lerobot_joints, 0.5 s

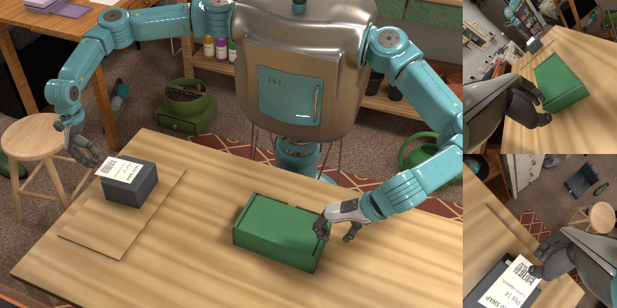R joints 100 65 -94 75 -85 81 -86, 546 -432 814, -5 66 -75, 6 -74 -67, 22, tips 15 28 124, 21 65 125, 4 66 125. L joints 78 53 -58 85 104 -77 -55, 555 260 847, 0 0 -100, -16 99 0, 28, tips 15 -25 124, 21 -68 125, 4 -69 125. Torso joints 185. Base. Camera 1248 335 1728, -66 -32 -68, -42 91 -2
{"right_j1.pos": 100.0, "right_j2.pos": 65.4, "right_j3.pos": -94.3, "right_j4.pos": 75.1, "right_j5.pos": -84.8, "right_j6.pos": 81.5, "right_j7.pos": -85.5, "right_grip.pos": 23, "right_thumb_x.pos": 15.3, "right_thumb_y.pos": 28.2, "right_thumb_z.pos": 124.4, "right_index_x.pos": 21.4, "right_index_y.pos": 65.4, "right_index_z.pos": 125.4, "right_middle_x.pos": 3.9, "right_middle_y.pos": 65.8, "right_middle_z.pos": 125.2, "left_j1.pos": 78.4, "left_j2.pos": 53.0, "left_j3.pos": -58.5, "left_j4.pos": 85.3, "left_j5.pos": 104.1, "left_j6.pos": -76.9, "left_j7.pos": -55.3, "left_grip.pos": 29, "left_thumb_x.pos": 14.9, "left_thumb_y.pos": -25.1, "left_thumb_z.pos": 124.0, "left_index_x.pos": 21.1, "left_index_y.pos": -68.0, "left_index_z.pos": 125.4, "left_middle_x.pos": 4.0, "left_middle_y.pos": -68.8, "left_middle_z.pos": 125.1, "t1.pos": 184.6, "forward.pos": 0.0, "left.pos": 0.0, "turn_left.pos": 0.0}

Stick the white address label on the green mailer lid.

{"right_j1.pos": 99.4, "right_j2.pos": 65.2, "right_j3.pos": -94.2, "right_j4.pos": 79.0, "right_j5.pos": -85.6, "right_j6.pos": 80.4, "right_j7.pos": -81.3, "right_grip.pos": 24, "right_thumb_x.pos": 15.4, "right_thumb_y.pos": 28.4, "right_thumb_z.pos": 124.3, "right_index_x.pos": 21.4, "right_index_y.pos": 65.4, "right_index_z.pos": 125.4, "right_middle_x.pos": 3.9, "right_middle_y.pos": 65.8, "right_middle_z.pos": 125.1, "left_j1.pos": 78.4, "left_j2.pos": 53.0, "left_j3.pos": -58.5, "left_j4.pos": 85.3, "left_j5.pos": 104.1, "left_j6.pos": -76.9, "left_j7.pos": -55.3, "left_grip.pos": 29, "left_thumb_x.pos": 15.1, "left_thumb_y.pos": -25.5, "left_thumb_z.pos": 123.6, "left_index_x.pos": 21.1, "left_index_y.pos": -67.9, "left_index_z.pos": 125.4, "left_middle_x.pos": 4.0, "left_middle_y.pos": -68.6, "left_middle_z.pos": 125.0, "t1.pos": 184.6, "forward.pos": 0.0, "left.pos": 0.0, "turn_left.pos": 0.0}
